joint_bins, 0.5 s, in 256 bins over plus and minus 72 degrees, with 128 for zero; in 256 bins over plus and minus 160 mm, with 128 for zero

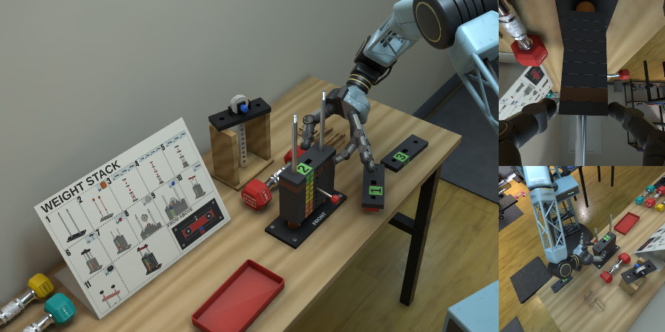R joints -3 53 -16 86 57 91 121, 727 108 183, -32 78 -54, -93 -37 1, 68, tips 0 -46 175, 30 124 157, 0 45 178, -30 124 157. Torso joints 530. Camera -248 826 1186, 67 -35 -66, -49 -87 -4

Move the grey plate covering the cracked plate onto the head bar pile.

122 125 129 135 132 123 128 87 128 132 128 128 127 128 128 123 128 128 127 128 128
